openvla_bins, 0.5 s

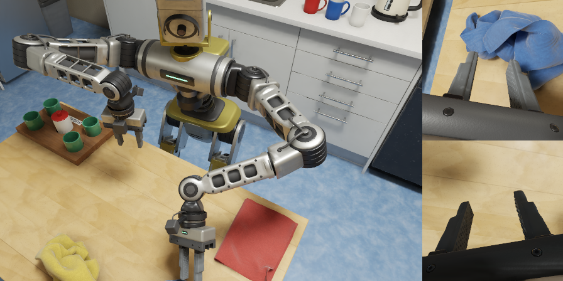R -242 5 973, -1 69 72, 99 12 -10, 50. L -48 323 771, -2 100 -4, -75 1 66, 35. Base. Camera 1691, 1 -69 -72

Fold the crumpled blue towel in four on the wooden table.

128 128 128 128 128 128 116 128 132 128 120 130 128 81 128 128 128
